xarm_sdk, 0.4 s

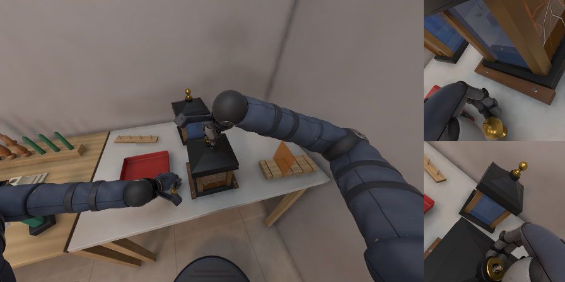R 489 6 234, 0 0 -100, 97 26 1, 29, tips 14 24 124, 24 68 125, 6 69 125, -10 42 57, -22 42 52. L 408 159 18, 0 0 -100, -96 26 0, 38, tips 15 -20 124, 24 -73 125, 7 -74 125, -10 -40 66, -22 -39 59. Base. Head 0 45. Camera 131 0 591, 71 0 -70, 0 -100 0
right.set_servo_cartesian([488.5, 5.6, 234.1, 179.7, -0.1, 105.1])
right.set_gripper_position(259)
right.move_thumb(14.1, 24.2, 124.0)
right.move_index(24.3, 68.4, 124.9)
right.move_middle(5.8, 68.5, 124.7)
right.move_ring(-10.5, 42.5, 56.7)
right.move_little(-22.2, 41.7, 51.5)
left.set_servo_cartesian([407.8, 159.0, 17.9, -179.9, 0.0, -105.3])
left.set_gripper_position(340)
left.move_thumb(14.8, -20.3, 124.3)
left.move_index(24.1, -73.3, 124.9)
left.move_middle(6.8, -74.0, 125.0)
left.move_ring(-9.8, -40.1, 66.0)
left.move_little(-21.5, -39.5, 59.1)
base.move(0.0, 0.0, 0.0)
head.move(0.1, 44.8)

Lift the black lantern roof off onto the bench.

right.set_servo_cartesian([488.8, 5.8, 233.7, 179.8, -0.1, 105.1])
right.set_gripper_position(131)
right.move_thumb(18.1, 45.1, 118.1)
right.move_index(22.3, 58.8, 122.1)
right.move_middle(5.5, 58.5, 121.8)
right.move_ring(-10.5, 43.2, 55.8)
right.move_little(-21.3, 41.1, 51.1)
left.set_servo_cartesian([411.0, 163.1, 27.9, -179.9, 0.0, -105.3])
left.set_gripper_position(376)
left.move_thumb(14.8, -18.0, 124.3)
left.move_index(24.1, -75.5, 124.9)
left.move_middle(6.8, -75.5, 125.0)
left.move_ring(-9.8, -40.1, 66.1)
left.move_little(-21.7, -39.5, 59.1)
head.move(0.1, 44.9)
